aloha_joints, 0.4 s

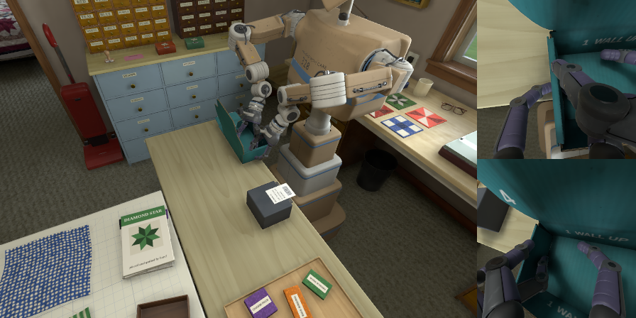R joints 90 2 -111 97 -42 -36 -103, 446 56 59, 52 42 -74, 24 -91 -34, 71, tips 0 -45 146, 0 43 147. L joints 99 9 -122 113 -55 -32 -82, 414 100 26, 46 -13 -88, -6 -99 12, 7, tips 0 13 144, 0 -11 145. Torso joints 546. Base. Camera 823 787 781, -31 -64 -70, -90 43 0
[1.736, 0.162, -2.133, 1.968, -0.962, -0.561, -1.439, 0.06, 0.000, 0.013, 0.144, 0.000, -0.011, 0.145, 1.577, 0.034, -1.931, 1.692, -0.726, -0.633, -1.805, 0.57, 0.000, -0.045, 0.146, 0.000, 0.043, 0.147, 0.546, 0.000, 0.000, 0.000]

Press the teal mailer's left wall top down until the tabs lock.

[1.739, 0.164, -2.131, 1.968, -0.961, -0.557, -1.443, 0.00, 0.000, -0.010, 0.132, 0.000, 0.021, 0.126, 1.557, 0.030, -1.952, 1.675, -0.706, -0.638, -1.827, 0.49, 0.000, -0.040, 0.147, 0.000, 0.043, 0.147, 0.546, 0.000, 0.000, 0.000]
